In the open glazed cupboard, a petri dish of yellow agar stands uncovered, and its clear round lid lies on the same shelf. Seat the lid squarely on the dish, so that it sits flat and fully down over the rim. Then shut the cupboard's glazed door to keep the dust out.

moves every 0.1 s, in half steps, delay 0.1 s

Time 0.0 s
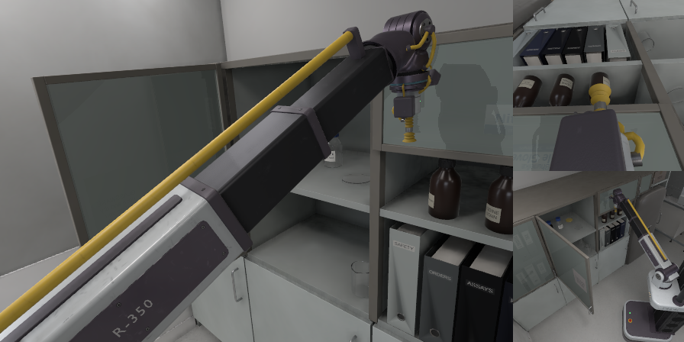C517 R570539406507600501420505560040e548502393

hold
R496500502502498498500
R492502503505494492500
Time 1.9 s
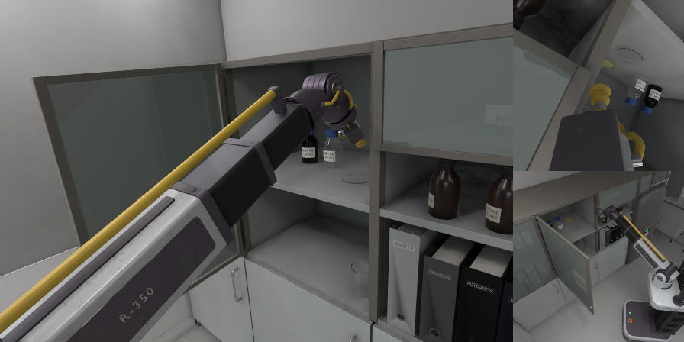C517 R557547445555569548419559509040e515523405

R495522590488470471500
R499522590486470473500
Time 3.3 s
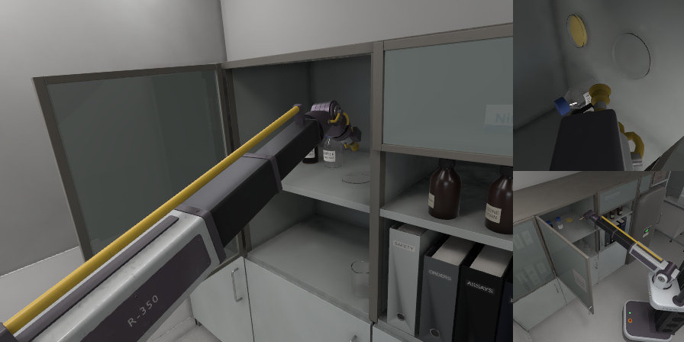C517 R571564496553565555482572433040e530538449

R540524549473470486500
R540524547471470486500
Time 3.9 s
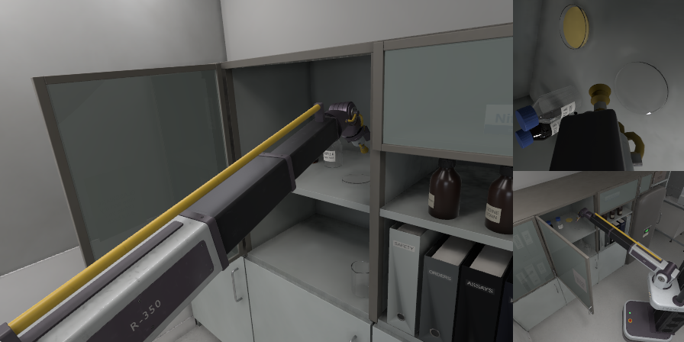C517 R583571510546573550513550414040e544540465

R541524543471468492500
R541522543473468492500
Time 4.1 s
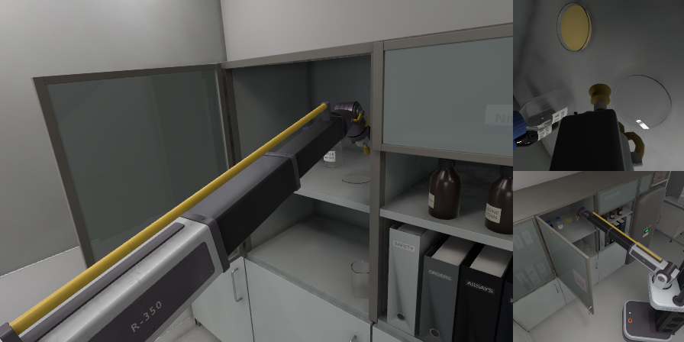C517 R587573514543577547524541412040e550540470

R541522543472466494500
R539524545472466494500
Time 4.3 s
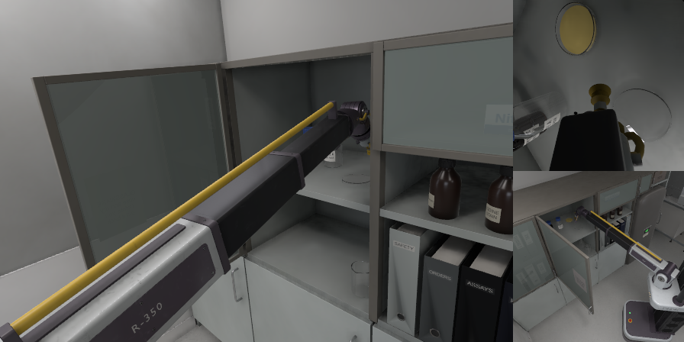C517 R590575517541579546532534412040e555541475

R539524543474466494500
R539524543474466494500
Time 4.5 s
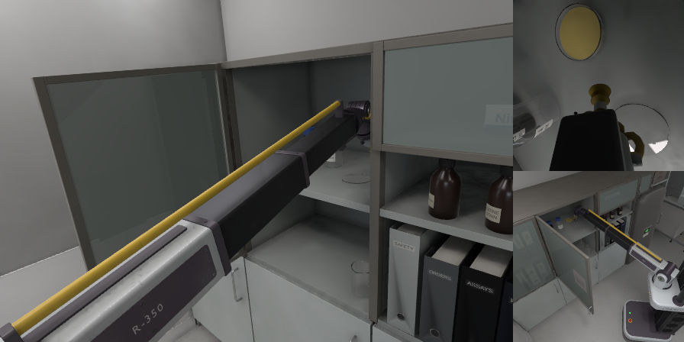C517 R594578522537583542545524414040e560541481

R539522541476464496500
R539522541476466496500
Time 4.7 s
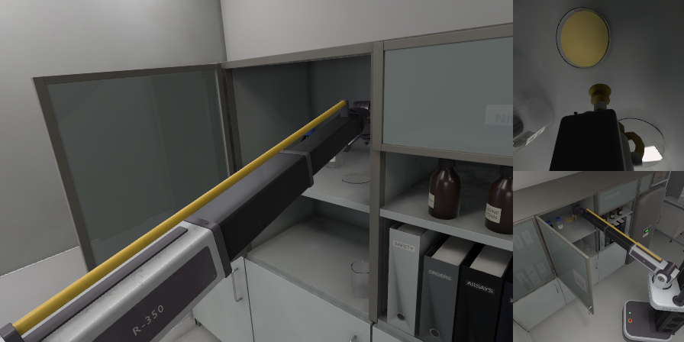C517 R598580526533586540555517418040e565542486

R532518533480470498500
R524512524486478499500
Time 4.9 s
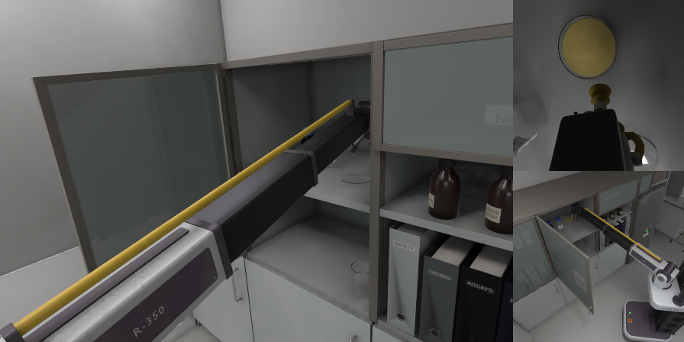C517 R600581529531588537561512422040e570543491

R513506513492486499500
R506502506
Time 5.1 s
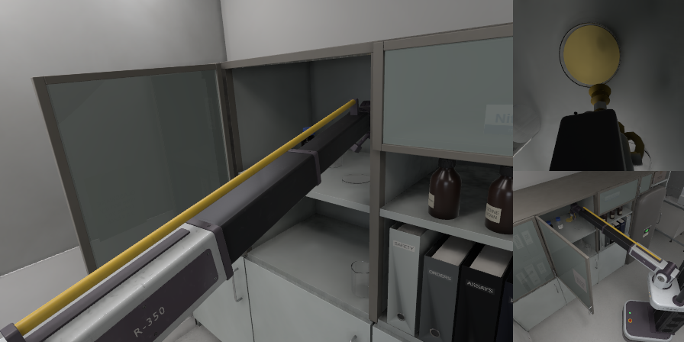C517 R602582530529589536566509425040e573543493

hold
hold
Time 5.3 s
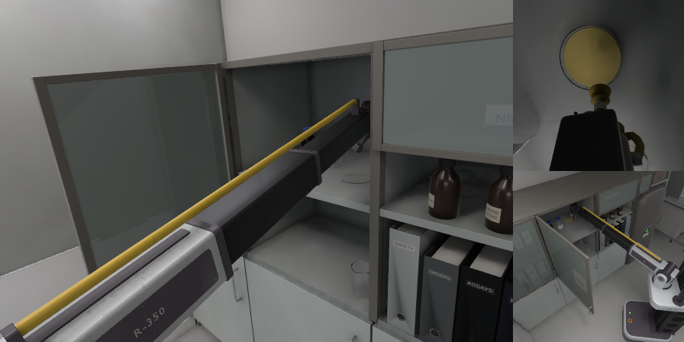C517 R602582531529589536566509426040e573543494

R500500500
R501508510
R502518520498500502500
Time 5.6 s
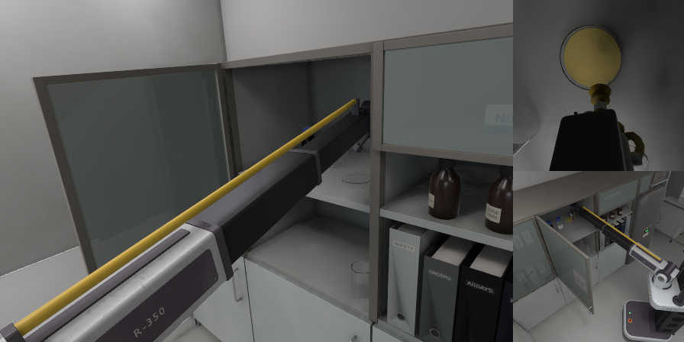C517 R602583531529589536566509426040e573543494

R506528525
R510532521
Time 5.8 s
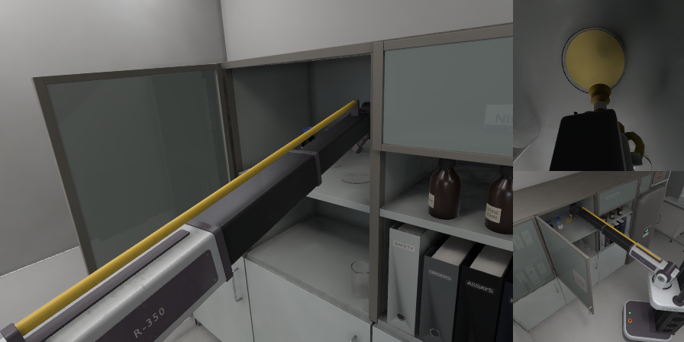C517 R603586534528589535566509425040e574545497

R509532511
R504530504
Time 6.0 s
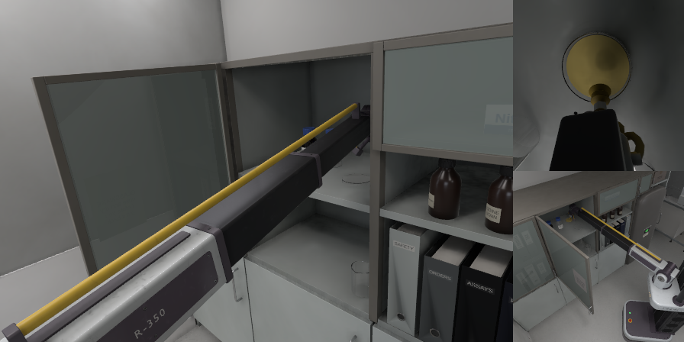C517 R604588535528589535566509425040e575548498

R496522496
R491512489
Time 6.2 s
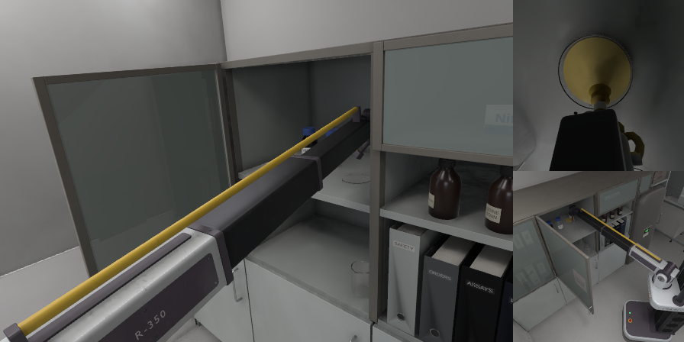C517 R604591535528589535566509425040e575550498

R483502481
R478500474
